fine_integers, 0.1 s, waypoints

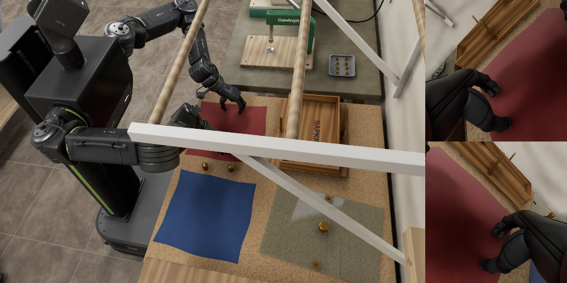R 437 25 12, 1 1 -100, 100 1 1, 45, tips 13 11 105, 20 68 105, 5 68 105, -9 34 55, -18 32 50. L 434 213 12, 0 0 -100, -100 0 0, 45, tips 13 -11 105, 20 -68 105, 5 -68 105, -8 -34 55, -18 -33 50. Base. Camera 665 -599 937, -23 56 -79, 97 23 -12
43686,2509,1242,22117,22294,144,4460,1277,1075,10451,1977,6792,10536,513,6797,10520,-856,3382,5547,-1765,3249,5033,43377,21252,1239,-22225,22163,-55,4457,1262,-1080,10453,1975,-6800,10535,512,-6794,10509,-821,-3372,5530,-1757,-3252,5034,0,0,0

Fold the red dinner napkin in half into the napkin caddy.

43690,2509,933,22208,22214,-36,4291,1271,1296,10456,1975,6552,10537,510,6534,10525,-883,3391,5535,-1737,3250,4938,43375,21263,914,-22149,22277,-38,4343,1258,-1295,10455,1970,-6562,10534,507,-6637,10498,-823,-3375,5505,-1735,-3253,5037,6,44,-2
